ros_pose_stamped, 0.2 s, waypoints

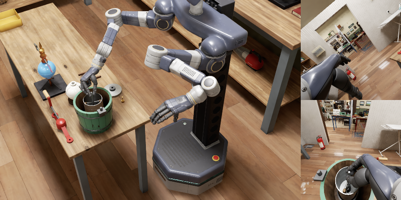R 606 -96 216, 13 52 -84, 97 -23 1, 5, tips 14 34 124, 24 54 127, 6 54 125, -10 43 56, -22 42 51. L 470 398 401, 46 -8 -88, -87 15 -47, 96, tips 15 12 123, 21 -106 124, 4 -106 125, -13 -107 122, -28 -104 102. Base. Camera 1058 1324 1606, -35 -62 -71, -86 51 -2
right_pose: {position: {x: 0.6057, y: -0.0958, z: 0.2158}, orientation: {x: -0.751, y: -0.597, z: -0.224, w: 0.171}}
right_gripper: {position: 0.0046}
right_thumb: {thumb_x: 0.0143, thumb_y: 0.0341, thumb_z: 0.1243}
right_index: {index_x: 0.0242, index_y: 0.0536, index_z: 0.1267}
right_middle: {middle_x: 0.0059, middle_y: 0.0538, middle_z: 0.1251}
right_ring: {ring_x: -0.0100, ring_y: 0.0429, ring_z: 0.0561}
right_little: {little_x: -0.0220, little_y: 0.0415, little_z: 0.0507}
left_pose: {position: {x: 0.4703, y: 0.3979, z: 0.4010}, orientation: {x: -0.624, y: 0.743, z: -0.185, w: 0.154}}
left_gripper: {position: 0.0960}
left_thumb: {thumb_x: 0.0151, thumb_y: 0.0121, thumb_z: 0.1231}
left_index: {index_x: 0.0211, index_y: -0.1057, index_z: 0.1242}
left_middle: {middle_x: 0.0040, middle_y: -0.1062, middle_z: 0.1253}
left_ring: {ring_x: -0.0125, ring_y: -0.1069, ring_z: 0.1216}
left_little: {little_x: -0.0281, little_y: -0.1044, little_z: 0.1022}
base: {forward: 0.0000, left: 0.0000, turn_left: 0.000}

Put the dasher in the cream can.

right_pose: {position: {x: 0.6055, y: -0.0960, z: 0.2160}, orientation: {x: -0.751, y: -0.596, z: -0.224, w: 0.171}}
right_gripper: {position: 0.0101}
right_thumb: {thumb_x: 0.0143, thumb_y: 0.0301, thumb_z: 0.1243}
right_index: {index_x: 0.0242, index_y: 0.0596, index_z: 0.1277}
right_middle: {middle_x: 0.0059, middle_y: 0.0588, middle_z: 0.1251}
right_ring: {ring_x: -0.0102, ring_y: 0.0423, ring_z: 0.0559}
right_little: {little_x: -0.0215, little_y: 0.0416, little_z: 0.0510}
left_pose: {position: {x: 0.4701, y: 0.3980, z: 0.4011}, orientation: {x: -0.624, y: 0.743, z: -0.185, w: 0.154}}
base: {forward: -0.0001, left: 0.0000, turn_left: 0.000}
